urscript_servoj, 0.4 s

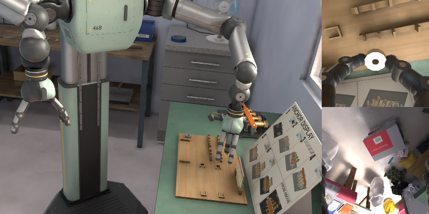R joints -30 118 22 132 -65 10 57, 381 -359 248, 0 0 -100, 0 100 0, 126, tips 0 -75 145, 23 74 147, 0 74 147, -23 74 147. L joints 77 43 -97 81 -72 -7 73, 560 294 66, 0 0 -100, -57 82 0, 21, tips 0 20 145, 23 -86 142, 0 -19 146, -23 -89 140. Torso joints 798. Camera 1330 -633 788, -72 54 -44, 57 82 8
servoj([-0.5259, 2.0617, 0.3782, 2.3041, -1.1383, 0.1798, 0.9918]) # right
rq_move(0) # right
set_thumb([0.000, -0.075, 0.145]) # right
set_index([0.023, 0.074, 0.147]) # right
set_middle([0.000, 0.074, 0.147]) # right
set_ring([-0.023, 0.074, 0.147]) # right
servoj([1.3426, 0.7451, -1.7002, 1.4132, -1.2633, -0.1260, 1.2678]) # left
rq_move(212) # left
set_thumb([0.000, 0.020, 0.145]) # left
set_index([0.023, -0.086, 0.142]) # left
set_middle([0.000, -0.019, 0.146]) # left
set_ring([-0.023, -0.089, 0.140]) # left
set_torso([0.798])

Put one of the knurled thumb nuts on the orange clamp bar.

servoj([-0.5286, 2.0639, 0.3792, 2.3028, -1.1371, 0.1796, 0.9923]) # right
servoj([1.2928, 1.0167, -1.6288, 1.6720, -1.2939, -0.1726, 1.6154]) # left
rq_move(243) # left
set_thumb([0.000, 0.012, 0.142]) # left
set_index([0.023, -0.082, 0.144]) # left
set_middle([0.000, -0.006, 0.142]) # left
